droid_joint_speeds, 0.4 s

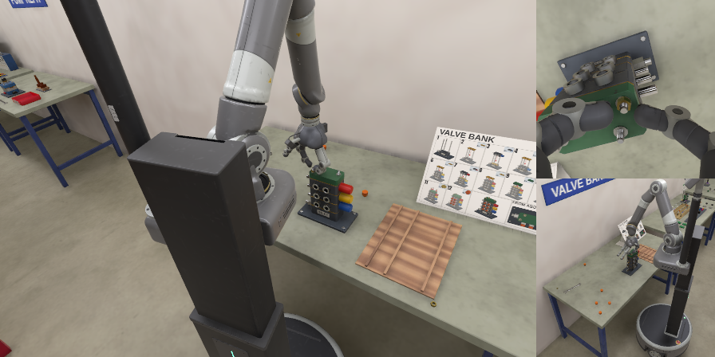R joints 25 23 19 136 -25 27 -53, 421 -49 216, 0 0 -100, 56 83 0, 18, tips 0 -23 158, 30 124 157, 0 18 160, -30 125 157. Torso joints 937. Base. Camera -457 -360 860, 71 40 -59, 41 -90 -12

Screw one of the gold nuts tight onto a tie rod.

[-0.01, 0.04, -0.02, 0.01, -0.03, -0.06, 0.02, 0.97, 0.000, 0.012, 0.001, 0.000, 0.000, 0.000, 0.000, -0.015, 0.001, 0.000, 0.000, 0.000, 0.000, 0.000, 0.000, 0.000]
